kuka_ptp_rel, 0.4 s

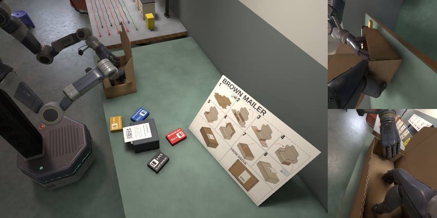R joints 35 49 -54 74 67 -80 -49, 550 -140 17, 0 -1 -100, 38 93 -1, 77, tips 15 0 125, 21 95 125, 4 91 125, -13 93 122, -27 93 108. L joints 3 25 -18 88 35 -66 -88, 578 32 26, 66 2 -75, -1 100 1, 4, tips 15 -39 122, 19 -57 123, 4 -58 124, -13 -58 121, -27 -59 109. Torso joints 500. Base. Camera 517 -1041 838, 21 61 -77, 94 -33 0

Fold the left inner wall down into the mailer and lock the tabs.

R: PTP_REL {A1 -1.12, A2 3.58, A3 2.43, A4 -8.42, A5 2.22, A6 0.24, A7 -5.22}
R: GRIP(80.4)
R: SET_index({index_x 0.0, index_y -1.3, index_z 0.0})
R: SET_middle({middle_x -0.4, middle_y 2.7, middle_z -0.1})
L: PTP_REL {A1 -3.59, A2 6.43, A3 -0.65, A4 -9.07, A5 0.94, A6 3.74, A7 0.97}
L: GRIP(0.0)
